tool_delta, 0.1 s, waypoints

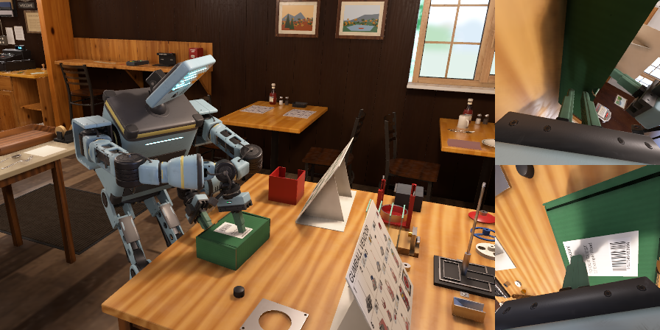R -11 664 1199, 28 95 -16, -83 32 47, 0. L -129 703 1269, 50 41 -76, 40 -89 -22, 14. Base. Camera 759, 0 34 94, 100 -1 0

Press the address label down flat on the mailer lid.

R500520500493501500501 L502500504500500500501 B500500500
